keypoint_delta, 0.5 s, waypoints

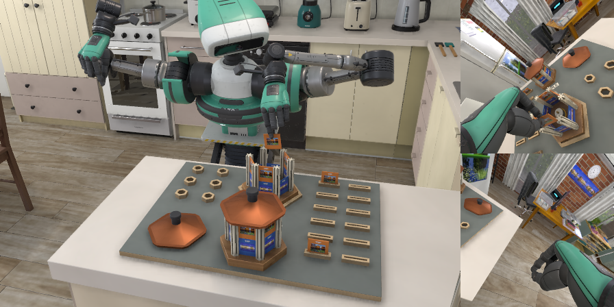R -403 431 1300, 0 100 0, -38 0 -92, 0, tips 13 41 123, 19 51 125, 6 44 68, -10 41 60, -21 40 55. L 99 537 1121, 10 99 -12, 17 10 98, 0, tips 15 -38 125, 17 -51 125, 6 -45 66, -10 -42 58, -22 -41 53. Base. Camera 718, -1 47 88, 100 3 0

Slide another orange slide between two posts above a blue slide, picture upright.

R500500500t501503499i500498499m500500500r500500500l500500500 L510509497484501505485502505t501491497i501506498m500500500r500500500l500500500 B500500500
